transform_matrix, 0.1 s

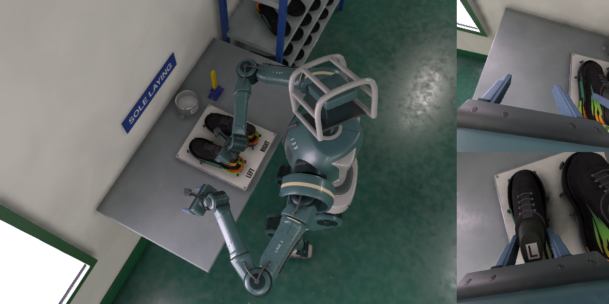R 413 6 90, 40 -12 -91, -29 -96 0, 53. L 461 257 183, 60 -16 -79, -26 -97 0, 82. Base. Camera 110 713 1715, 15 -40 -90, -97 -24 -6
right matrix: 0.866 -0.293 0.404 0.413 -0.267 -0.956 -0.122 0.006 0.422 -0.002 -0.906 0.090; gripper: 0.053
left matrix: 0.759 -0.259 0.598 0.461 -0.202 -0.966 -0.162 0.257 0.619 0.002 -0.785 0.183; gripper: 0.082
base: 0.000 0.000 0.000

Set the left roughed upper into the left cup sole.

right matrix: 0.867 -0.294 0.402 0.413 -0.266 -0.956 -0.125 0.005 0.421 0.001 -0.907 0.086; gripper: 0.044
left matrix: 0.760 -0.258 0.597 0.461 -0.202 -0.966 -0.162 0.258 0.619 0.003 -0.786 0.182
